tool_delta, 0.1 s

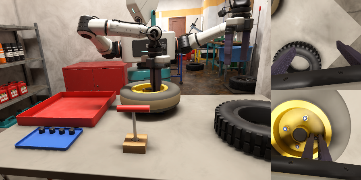R 81 250 774, 0 100 0, 71 0 -70, 12. L 422 119 755, 1 100 0, 80 0 60, 128. Base. Camera 1197, -2 29 96, 100 6 0

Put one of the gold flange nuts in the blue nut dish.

R499500500500500443497 B500500500
